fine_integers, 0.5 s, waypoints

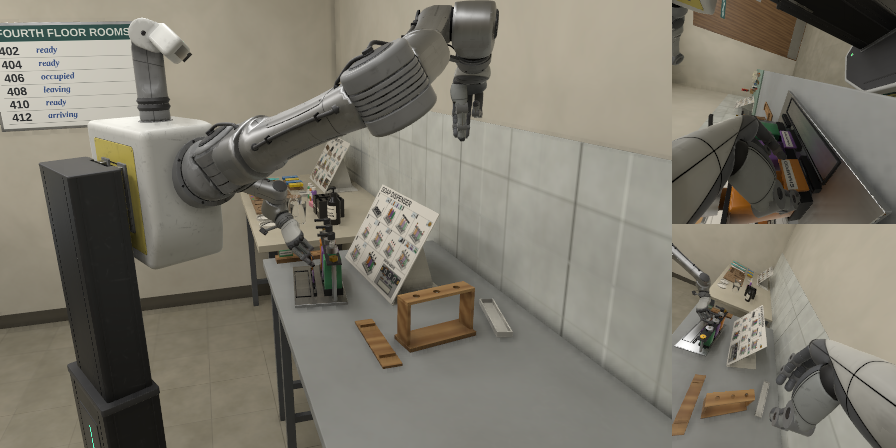R 529 -424 1399, -1 0 -100, 82 58 0, 32, tips 15 26 134, 26 74 135, 7 75 136, -11 44 71. L 618 224 911, 48 -40 -78, 58 81 -6, 29, tips 13 -19 134, 16 -79 135, 7 -49 68, -11 -47 60. Base. Camera -400 -1092 1550, 62 72 -30, 75 -66 -3
52909,-42351,139853,-14423,-27826,15,3181,1460,2641,13402,2573,7428,13485,670,7457,13565,-1064,4350,7106,61798,22382,91103,7355,23942,-3366,2892,1339,-1887,13385,1600,-7937,13525,680,-4862,6792,-1060,-4675,6039,0,0,0

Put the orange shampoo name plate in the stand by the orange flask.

52919,-42352,139850,-14424,-27829,23,3232,1429,2647,13395,2570,7427,13483,667,7454,13568,-1069,4426,7030,61711,22390,90363,7325,23961,-3455,1367,1338,-3690,13004,1766,-6203,13156,680,-4813,6837,-1058,-4606,6074,17,-9,-3
